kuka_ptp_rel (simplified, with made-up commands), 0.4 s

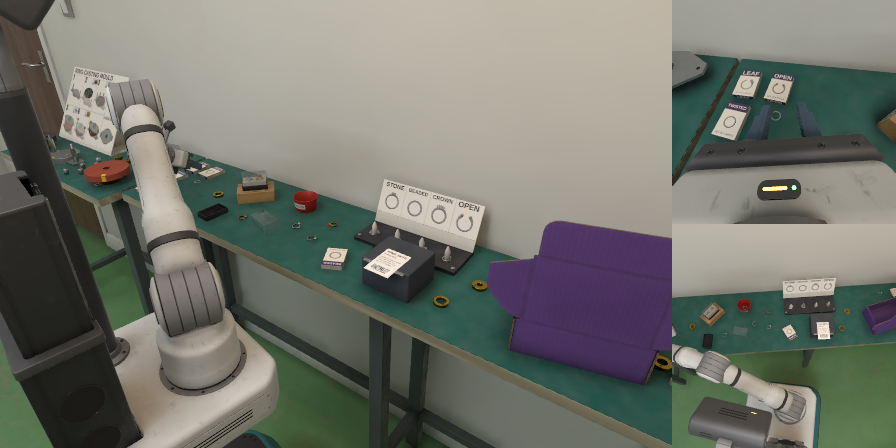R joints -75 43 84 -78 39 -73, 389 679 874, 74 36 -57, 44 -90 0, 37. Torso joints 352. Base. Camera -162 -683 1442, 56 67 -50, 76 -65 -3

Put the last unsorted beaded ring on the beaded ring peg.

PTP_REL {A1 0.04, A2 4.24, A3 -3.75, A4 -1.74, A5 -0.94, A6 0.52}
